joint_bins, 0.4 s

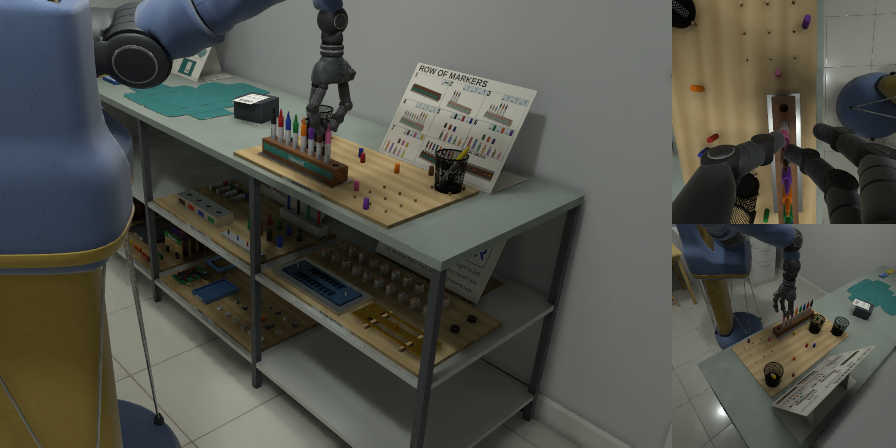R joints 22 123 -34 130 -66 17 -3, 372 -660 968, -4 -2 -100, -50 86 0, 15, tips 0 -10 177, 15 45 178, -15 10 177. Torso joints 610. Base. Camera -1261 -479 1462, 90 -11 -43, -11 -99 4

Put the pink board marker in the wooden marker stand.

127 126 127 128 129 126 128 1 128 128 128 128 128 128 128 128 128 128 128 128 128
